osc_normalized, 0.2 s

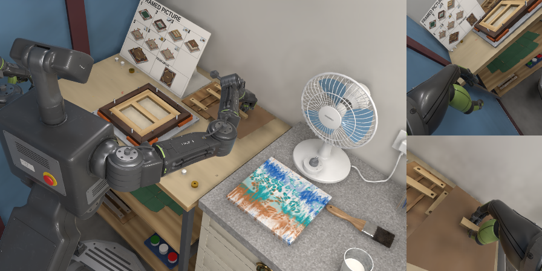R 706 -251 63, 0 0 -100, 96 -26 0, 13, tips 15 34 124, 23 62 125, 6 62 125, -9 40 59, -21 40 53. L 251 439 117, -1 -1 -100, -94 34 0, 41, tips 15 -19 125, 23 -74 125, 6 -75 126, -10 -40 66, -21 -39 59. Base. Camera -531 -720 1191, 64 32 -70, 52 -85 8

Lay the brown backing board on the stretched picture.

[-0.149, 0.234, 0.184, -0.003, -0.003, 0.013, 1.00, 0.000, 0.000, 0.000, 0.000, 0.000, 0.000, 0.000, 0.000, 0.000, 0.000, 0.000, 0.000, 0.000, 0.000, 0.000, 0.000, 0.000, 0.000, 0.000, 0.000, 0.000, 0.15, 0.000, 0.000, 0.000, 0.000, 0.000, 0.000, 0.000, 0.000, 0.000, 0.000, 0.000, 0.000, 0.000, 0.000, 0.000, 0.000, 0.000, 0.000]
